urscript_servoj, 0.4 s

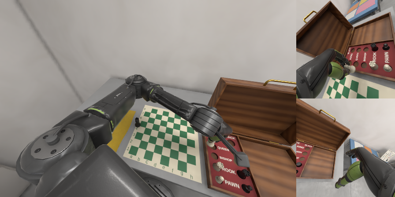R joints 104 78 -60 107 88 -99 28, 412 -396 350, 0 0 -100, 100 0 0, 96, tips 15 -12 123, 21 106 124, 4 106 125, -13 107 122, -28 104 102. L joints 81 20 -85 122 43 -81 71, 406 -60 120, 9 -5 -99, -85 52 -11, 7, tips 14 -35 124, 24 -57 125, 6 -55 126, -10 -42 58, -22 -41 53. Torso joints 343. Base. Head 37 43. Camera 88 48 537, 58 44 -68, 60 -80 0
servoj([1.8238, 1.3574, -1.0537, 1.8615, 1.5308, -1.7216, 0.4801]) # right
rq_move(0) # right
set_thumb([0.015, -0.012, 0.123]) # right
set_index([0.021, 0.106, 0.124]) # right
set_middle([0.004, 0.106, 0.125]) # right
set_ring([-0.013, 0.107, 0.122]) # right
set_little([-0.028, 0.104, 0.102]) # right
servoj([1.4114, 0.3456, -1.4804, 2.1214, 0.7525, -1.4174, 1.2341]) # left
rq_move(237) # left
set_thumb([0.014, -0.035, 0.124]) # left
set_index([0.024, -0.057, 0.125]) # left
set_middle([0.006, -0.055, 0.126]) # left
set_ring([-0.010, -0.042, 0.058]) # left
set_little([-0.022, -0.041, 0.053]) # left
set_torso([0.343])
set_base([0.000, 0.000, 0.0000])
set_head([0.6478, 0.7520])

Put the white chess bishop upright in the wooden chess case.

servoj([1.8249, 1.3547, -1.0534, 1.8630, 1.5305, -1.7234, 0.4834]) # right
servoj([1.3619, 0.2042, -1.5246, 2.0202, 0.6701, -1.4133, 1.2611]) # left
rq_move(255) # left
set_thumb([0.016, -0.041, 0.123]) # left
set_index([0.023, -0.052, 0.124]) # left
set_middle([0.006, -0.054, 0.125]) # left
set_little([-0.021, -0.041, 0.052]) # left
set_base([0.000, 0.000, -0.0002])
